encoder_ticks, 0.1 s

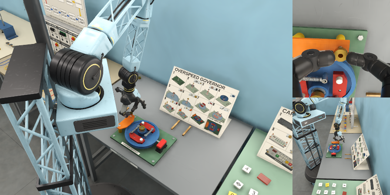R joints -47 65 8 130 26 -17 -14, 283 327 91, 0 0 -100, 77 63 0, 17, tips 0 -22 158, 30 95 176, 0 18 160, -30 94 176. Torso joints 812. Base. Camera 132 -741 1151, 17 73 -66, 97 -22 0
1509,2793,2137,3525,2349,1857,1888,17,0,-22,158,30,95,176,0,18,160,-30,94,176,812,0,0,2048

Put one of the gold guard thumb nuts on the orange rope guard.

1508,2806,2138,3516,2347,1852,1888,2,0,-13,154,30,96,176,0,5,154,-30,94,176,812,0,0,2048
